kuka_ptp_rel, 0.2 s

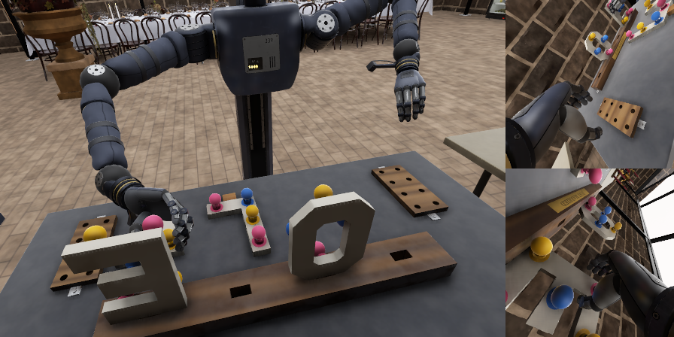R joints 81 54 -110 68 50 35 -52, 740 -333 183, 100 1 -1, -1 100 -3, 57, tips 15 11 124, 21 83 125, 4 83 125, -12 84 122, -27 86 109. L joints 33 113 -59 133 53 -2 19, 416 362 184, 42 1 -91, -73 59 -33, 57, tips 15 -11 124, 21 -83 125, 4 -83 126, -13 -83 122, -27 -86 109. Torso joints 644. Base. Camera 1083 -210 553, -81 13 -57, 19 98 -6

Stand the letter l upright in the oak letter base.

R: PTP_REL {A1 -0.05, A2 3.07, A3 0.26, A4 4.58, A5 1.03, A6 -0.95, A7 -2.42}
R: GRIP(56.9)
L: PTP_REL {A1 14.78, A2 -9.34, A3 -7.48, A4 4.46, A5 -10.14, A6 -18.04, A7 13.84}
L: GRIP(57.5)
SET_torso({t1 -1.1})
